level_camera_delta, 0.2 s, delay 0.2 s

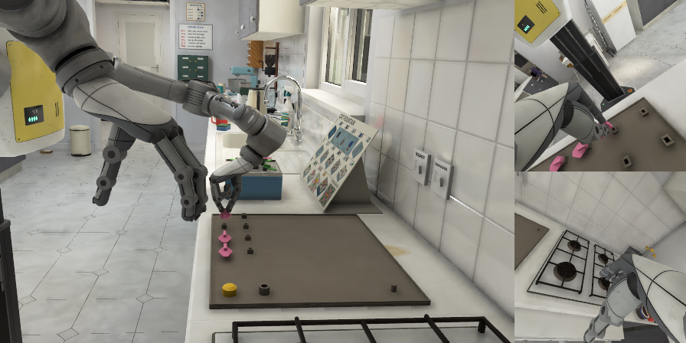R -126 177 527, 0 100 0, 97 0 -25, 104, tips 9 -10 133, 25 112 135, 6 113 135, -11 113 131. L -73 409 1168, 0 100 0, 99 0 11, 0, tips 17 -41 134, 18 -60 136, 7 -48 68, -11 -46 60. Base. Camera 479, 1 25 97, 100 -3 0

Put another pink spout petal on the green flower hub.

R500500501500500500500t500500500i500500500m500500500 L509463550503451499500t501487495i502515494m500500500 B500500500
